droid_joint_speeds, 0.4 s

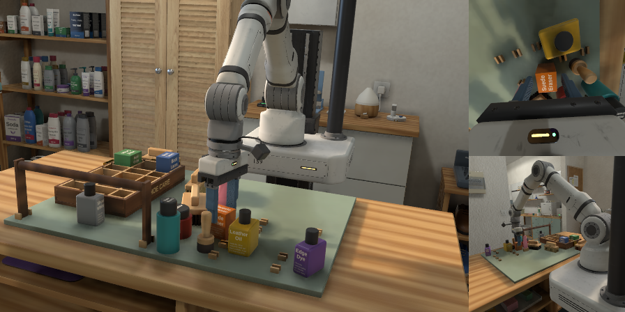R joints -2 44 87 0 50 -74, 669 22 65, 0 0 -100, 97 -24 0, 58. Torso joints 527. Base. Camera 1525 320 440, -92 -30 -27, -32 95 5

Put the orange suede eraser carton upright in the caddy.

[0.00, 0.01, 0.00, 0.00, 0.00, 0.00, 0.70, 0.000, 0.000, 0.000, 0.000]
